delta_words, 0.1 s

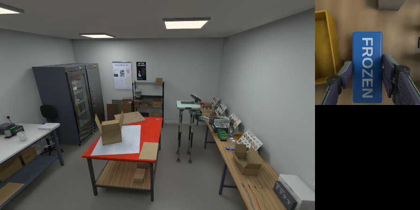R 1363 1400 2336, -1 96 -27, -100 0 4, 49. Base. Camera 2255, 0 33 94, 100 0 0

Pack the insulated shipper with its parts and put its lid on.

R left 1 up 49 away 5 tipaway 0 close 11 B500500500
